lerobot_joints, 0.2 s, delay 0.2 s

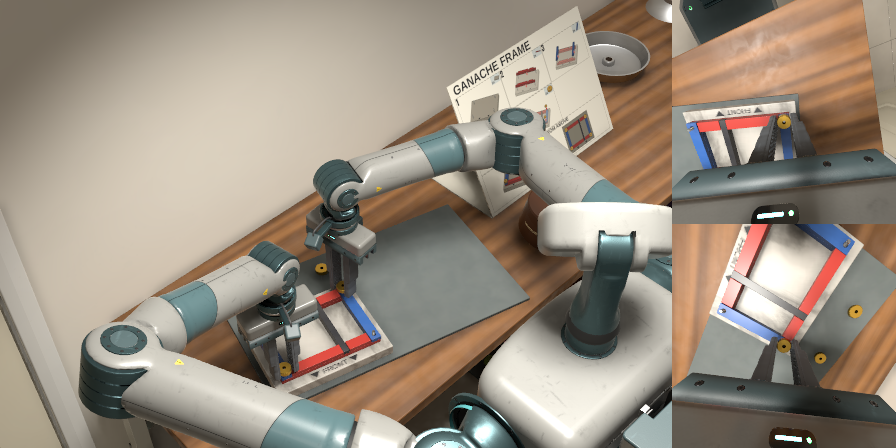R joints 81 23 -85 97 -98 93 157, 602 -62 64, 0 0 -100, 99 13 0, 25. L joints 102 33 -113 116 -88 71 -112, 530 143 66, -1 0 -100, 21 98 0, 25. Torso joints 659. Base. Camera -298 698 1413, 54 -45 -71, -67 -75 -3
{"right_j1.pos": 81.3, "right_j2.pos": 22.9, "right_j3.pos": -85.1, "right_j4.pos": 97.4, "right_j5.pos": -98.0, "right_j6.pos": 92.5, "right_j7.pos": 156.7, "right_grip.pos": 19, "left_j1.pos": 101.5, "left_j2.pos": 33.5, "left_j3.pos": -113.1, "left_j4.pos": 115.8, "left_j5.pos": -88.3, "left_j6.pos": 70.8, "left_j7.pos": -111.9, "left_grip.pos": 19, "t1.pos": 659.0, "forward.pos": 0.0, "left.pos": 0.0, "turn_left.pos": 0.0}

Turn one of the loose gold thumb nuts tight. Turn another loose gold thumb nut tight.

{"right_j1.pos": 81.1, "right_j2.pos": 22.8, "right_j3.pos": -84.7, "right_j4.pos": 97.4, "right_j5.pos": -98.1, "right_j6.pos": 92.9, "right_j7.pos": 163.6, "right_grip.pos": 27, "left_j1.pos": 101.1, "left_j2.pos": 33.8, "left_j3.pos": -112.7, "left_j4.pos": 115.8, "left_j5.pos": -88.7, "left_j6.pos": 71.0, "left_j7.pos": -141.7, "left_grip.pos": 31, "t1.pos": 658.7, "forward.pos": 0.0, "left.pos": -0.1, "turn_left.pos": 0.0}
